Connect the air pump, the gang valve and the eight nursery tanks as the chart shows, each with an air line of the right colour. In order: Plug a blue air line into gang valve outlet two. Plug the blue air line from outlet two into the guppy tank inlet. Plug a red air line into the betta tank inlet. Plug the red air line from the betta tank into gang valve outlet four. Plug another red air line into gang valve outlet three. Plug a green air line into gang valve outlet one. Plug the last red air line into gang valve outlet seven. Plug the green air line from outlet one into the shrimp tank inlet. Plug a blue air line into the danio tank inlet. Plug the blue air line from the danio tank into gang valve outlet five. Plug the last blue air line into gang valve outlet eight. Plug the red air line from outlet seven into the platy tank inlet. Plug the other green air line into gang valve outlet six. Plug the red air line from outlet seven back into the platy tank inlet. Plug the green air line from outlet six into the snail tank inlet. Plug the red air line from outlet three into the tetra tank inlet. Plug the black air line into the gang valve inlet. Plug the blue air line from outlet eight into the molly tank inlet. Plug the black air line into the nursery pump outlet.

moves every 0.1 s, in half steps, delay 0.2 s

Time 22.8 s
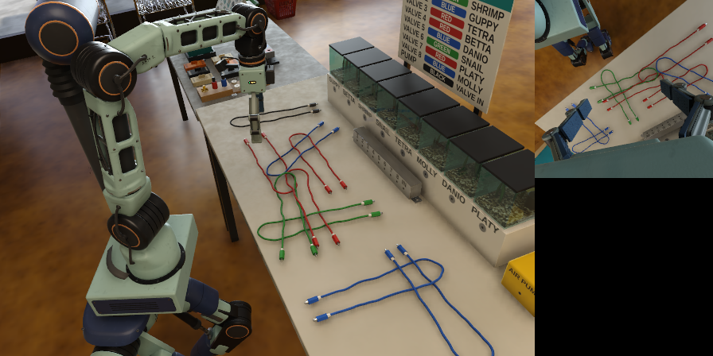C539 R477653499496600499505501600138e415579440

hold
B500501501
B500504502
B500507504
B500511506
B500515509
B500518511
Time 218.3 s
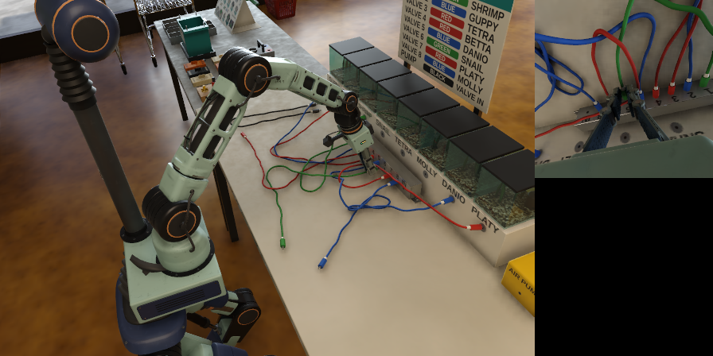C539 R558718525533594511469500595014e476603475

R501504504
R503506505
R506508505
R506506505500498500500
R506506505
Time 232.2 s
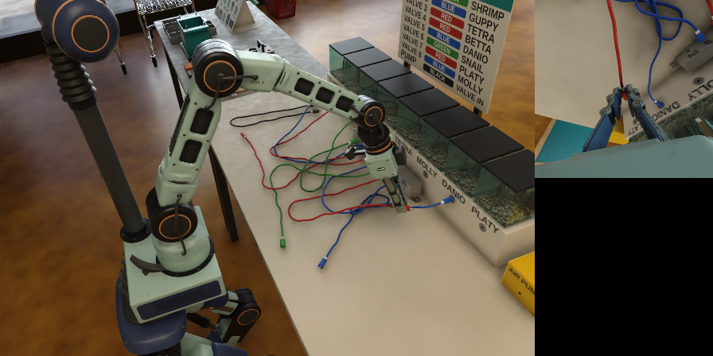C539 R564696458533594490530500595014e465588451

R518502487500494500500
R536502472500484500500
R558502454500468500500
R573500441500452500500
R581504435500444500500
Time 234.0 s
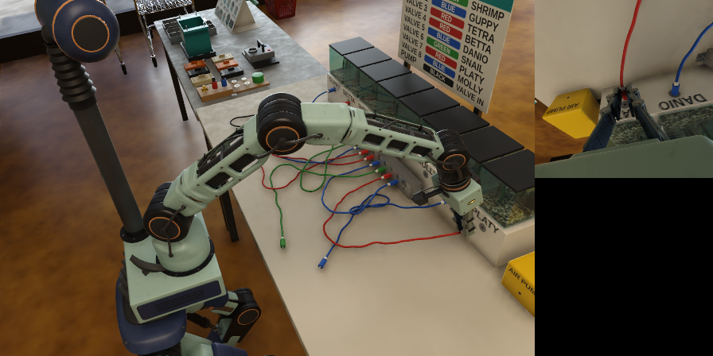C539 R599703441532594511468500595014e493610431

R506500498
R510502497
R510502497502498499500
R509502499
R510500497
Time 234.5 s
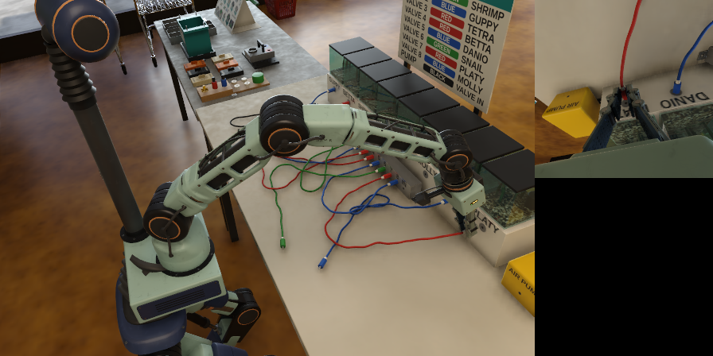C539 R601703440532594511467500595014e494611430

R512502499
R510502500
R510500503
R511500505
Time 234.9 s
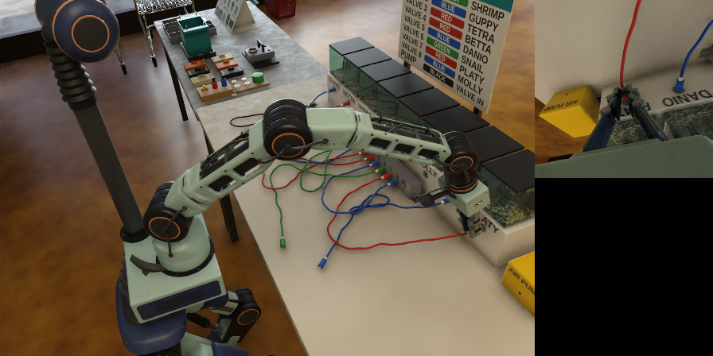C539 R603704440532594512467500594014e496613430

R513500505
R513500505
R516498506
R517498507
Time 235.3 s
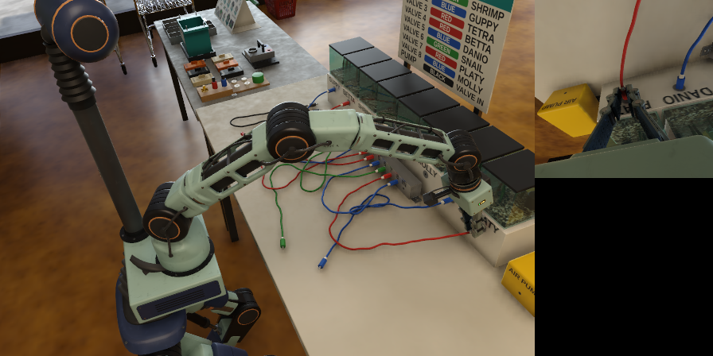C539 R604704440531594512467499594014e497615430

R520498508
R524498510
R524498510
R524496510
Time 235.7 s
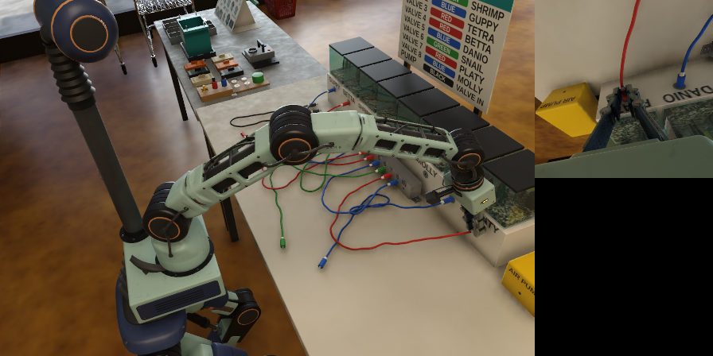C539 R606704441531595511467499594014e499617431

R529494509
R503504500500500500500
hold
hold
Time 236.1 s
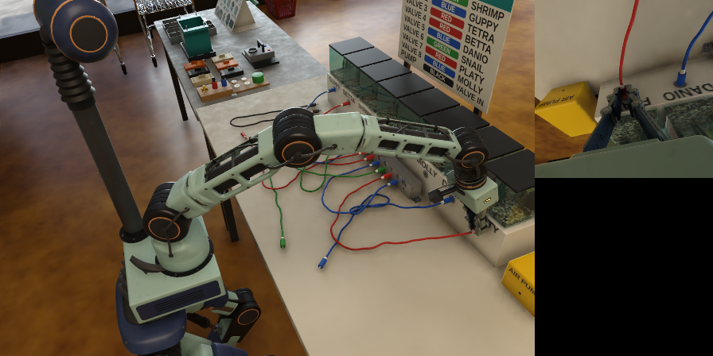C539 R607703441529595511467499594012e500620432

hold
hold
hold
R497504500
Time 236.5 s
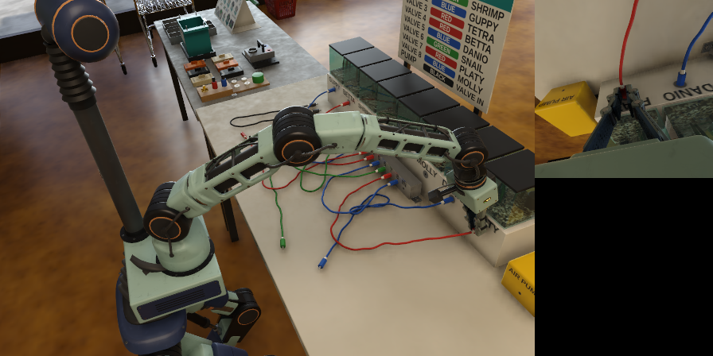C539 R607704441530595511467500594012e500619432

R499504498501500502510
hold
hold
R501498502
R498494501
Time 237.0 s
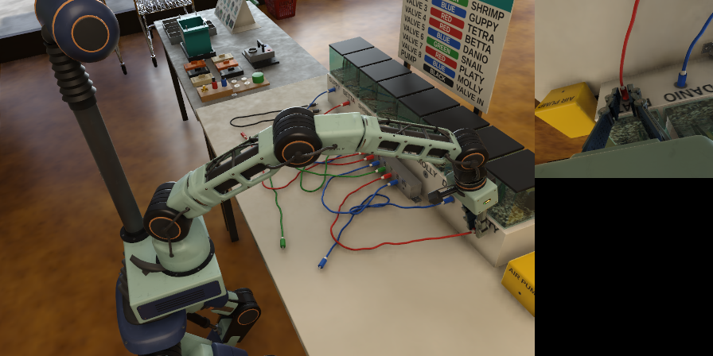C539 R606704441529595511467499594022e500619431

R489480498
R474464494500502500508
R437458501500514500500
R403462508498530501500
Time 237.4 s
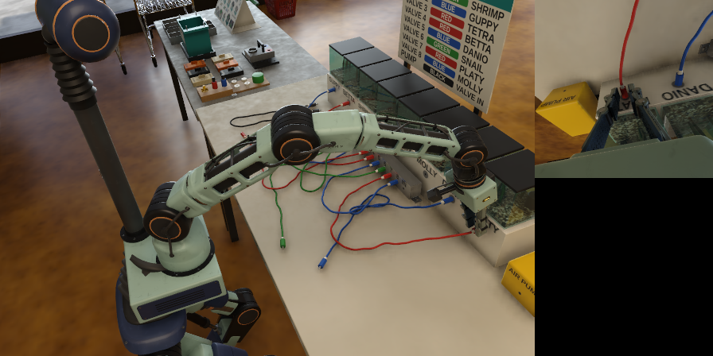C539 R605701441529595511467499594022e499617431

R382476518498540501500
R382496520500544500500
R383506522498548501500
R384504524500552503500
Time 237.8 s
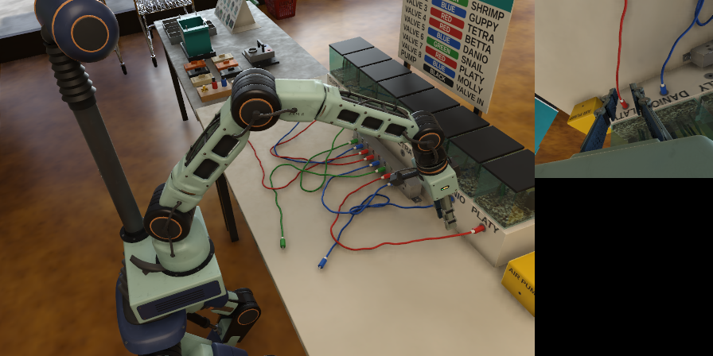C539 R584695443532595504489499599030e482599436

R387500524500554503500
R390500522498556501500
R391502523498558501500
R394502524500560503500
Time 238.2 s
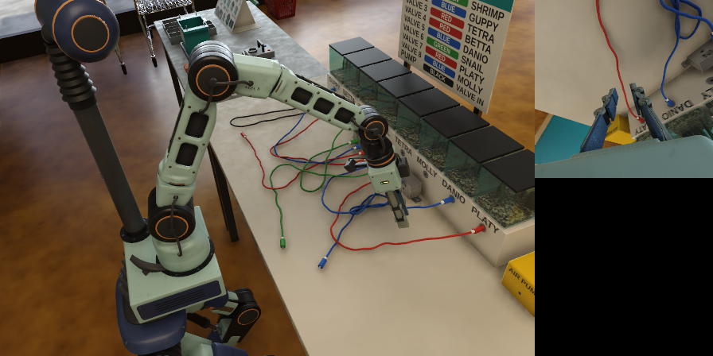C539 R559696448532594491528499596030e463587445

R394502524498560504500
R396502523497558502500
R393506522498558501500
R395508521500558503500
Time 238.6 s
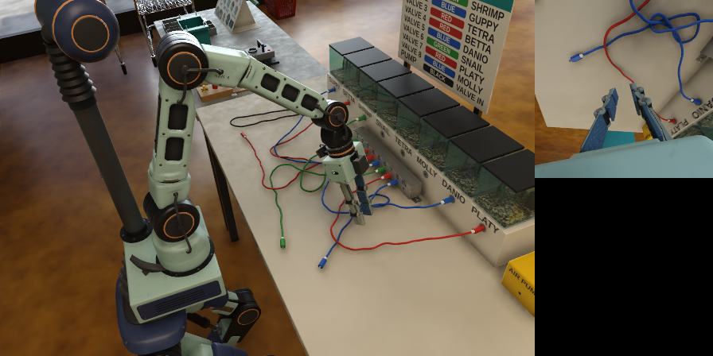C539 R536696454525594478567499574030e449582450

R395516521498556504500
R391524523498556504500
R391532523498552501500
R393542522498548501500
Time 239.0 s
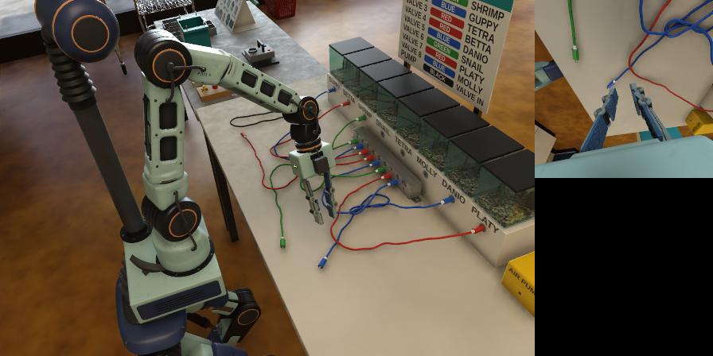C539 R513699459514594470591500540030e441580450

R401554519500542503500
R414560517500534503500
R447554511500522503500
R479540505
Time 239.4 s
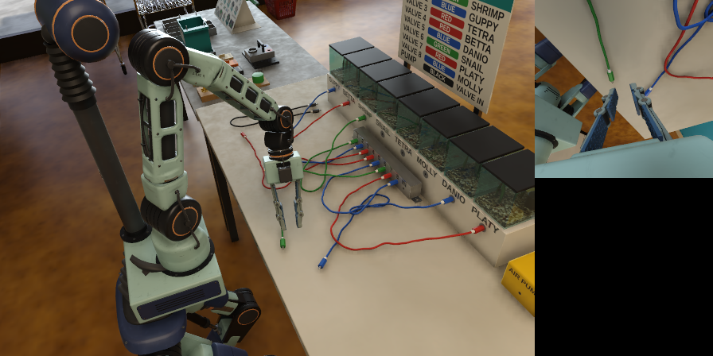C539 R490709463503594466600500508030e438579451

R496522501
R498508501501500502500
R500502500
hold
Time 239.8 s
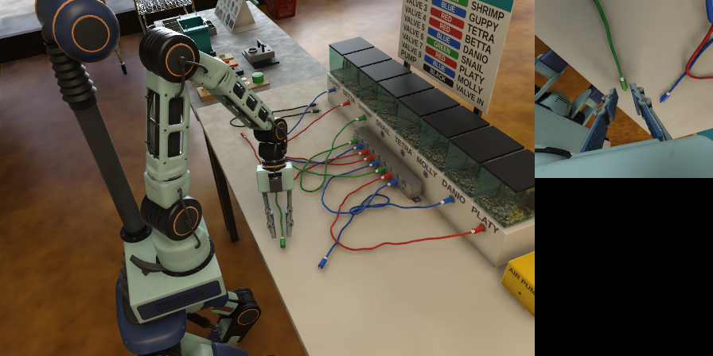C539 R485716465500594466600500501030e442581456

hold
hold
R501508502500502500500
R502516503499504498500
R504524502
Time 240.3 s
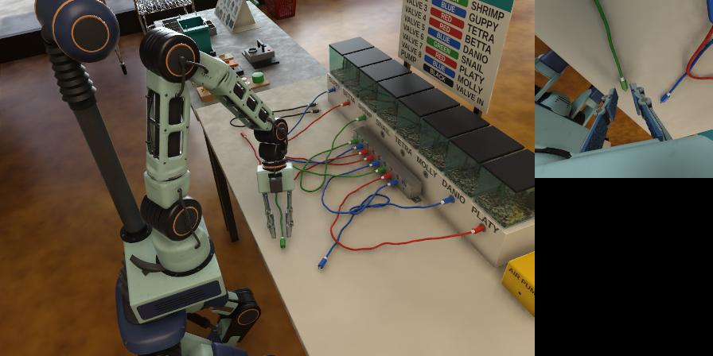C539 R485716465500594466600501501030e442581457

R501524502
R500522500
R500516500
R500510500
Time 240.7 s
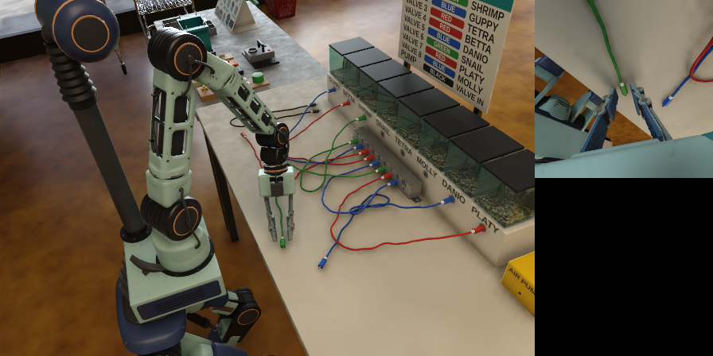C539 R486721465499594465600500499030e446583461

R500506500
hold
R500502500
R500502500502500499470
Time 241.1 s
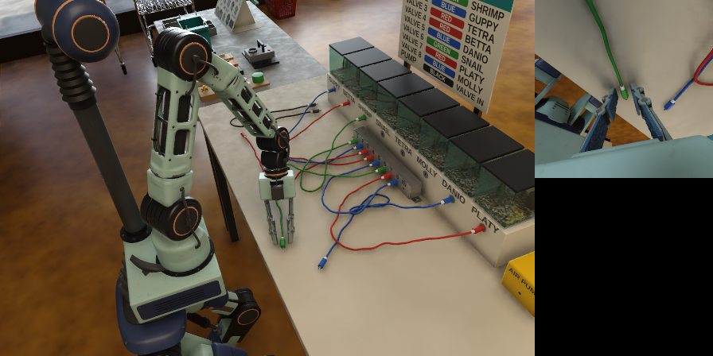C539 R486723465500594465600500499030e447584462

hold
hold
hold
hold
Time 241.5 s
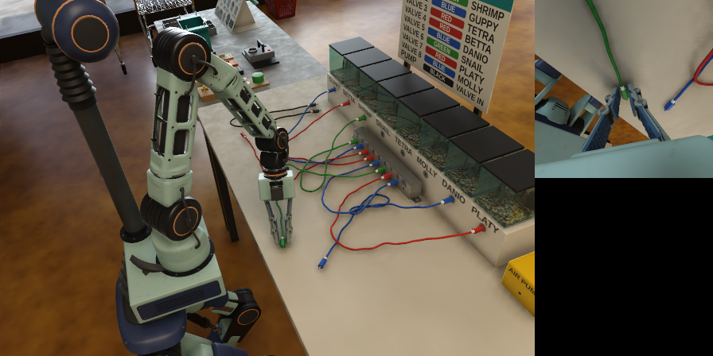C539 R486724465500594466600499499015e447584462

hold
R500498500
R500492500
R500480500
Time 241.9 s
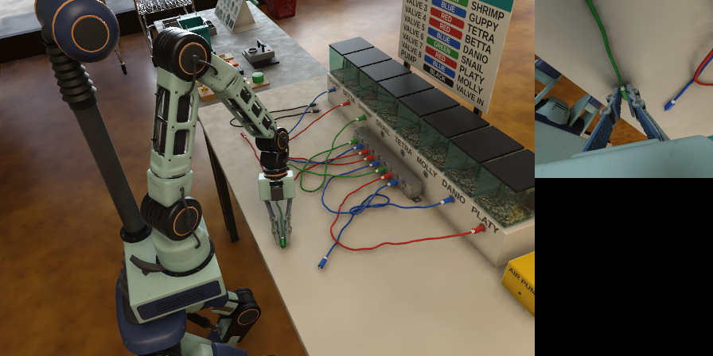C539 R486724465500594466600500499014e447584462

R500464500
R501452502
R500448500
R500448500
